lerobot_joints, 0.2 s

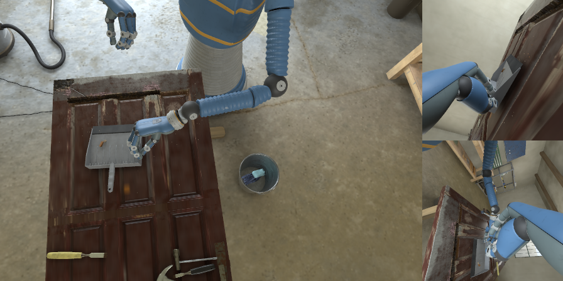R joints 137 49 38 122 -12 -10 -109, 623 -111 1095, 60 26 -76, -19 97 18, 40, tips 27 42 198, 37 107 200, 8 108 200, -22 109 194. L joints 48 38 128 87 -144 -29 -16, 910 217 870, 68 9 -73, -50 79 -36, 0, tips 27 -63 197, 38 -85 200, 7 -90 201, -22 -78 193. Torso joints 262. Camera 1078 650 2160, -30 -15 -94, -60 80 6
{"right_j1.pos": 136.9, "right_j2.pos": 49.1, "right_j3.pos": 38.4, "right_j4.pos": 122.0, "right_j5.pos": -12.5, "right_j6.pos": -10.0, "right_j7.pos": -109.3, "right_grip.pos": 26, "right_thumb_x.pos": 26.6, "right_thumb_y.pos": 42.1, "right_thumb_z.pos": 198.3, "right_index_x.pos": 37.2, "right_index_y.pos": 107.4, "right_index_z.pos": 199.8, "right_middle_x.pos": 7.6, "right_middle_y.pos": 108.2, "right_middle_z.pos": 199.6, "right_ring_x.pos": -22.1, "right_ring_y.pos": 108.6, "right_ring_z.pos": 193.7, "left_j1.pos": 47.5, "left_j2.pos": 37.6, "left_j3.pos": 128.0, "left_j4.pos": 86.6, "left_j5.pos": -144.1, "left_j6.pos": -28.5, "left_j7.pos": -16.2, "left_grip.pos": 0, "left_thumb_x.pos": 26.7, "left_thumb_y.pos": -63.2, "left_thumb_z.pos": 197.4, "left_index_x.pos": 38.1, "left_index_y.pos": -84.9, "left_index_z.pos": 199.7, "left_middle_x.pos": 7.0, "left_middle_y.pos": -90.0, "left_middle_z.pos": 200.6, "left_ring_x.pos": -21.8, "left_ring_y.pos": -77.9, "left_ring_z.pos": 192.6, "t1.pos": 262.1}

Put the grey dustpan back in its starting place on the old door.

{"right_j1.pos": 136.7, "right_j2.pos": 49.1, "right_j3.pos": 38.5, "right_j4.pos": 122.1, "right_j5.pos": -12.5, "right_j6.pos": -10.0, "right_j7.pos": -109.4, "right_grip.pos": 26, "right_thumb_x.pos": 26.7, "right_thumb_y.pos": 42.1, "right_thumb_z.pos": 198.4, "right_index_x.pos": 37.3, "right_index_y.pos": 107.6, "right_index_z.pos": 199.9, "right_middle_x.pos": 7.6, "right_middle_y.pos": 107.6, "right_middle_z.pos": 199.5, "right_ring_x.pos": -22.1, "right_ring_y.pos": 108.2, "right_ring_z.pos": 193.6, "left_j1.pos": 50.0, "left_j2.pos": 35.9, "left_j3.pos": 125.9, "left_j4.pos": 85.9, "left_j5.pos": -146.9, "left_j6.pos": -35.3, "left_j7.pos": -12.6, "left_grip.pos": 0, "left_thumb_x.pos": 31.9, "left_thumb_y.pos": -95.2, "left_thumb_z.pos": 184.4, "left_index_x.pos": 36.0, "left_index_y.pos": -66.5, "left_index_z.pos": 191.6, "left_middle_x.pos": 7.8, "left_middle_y.pos": -75.7, "left_middle_z.pos": 193.3, "left_ring_x.pos": -21.8, "left_ring_y.pos": -78.2, "left_ring_z.pos": 192.8, "t1.pos": 263.4}
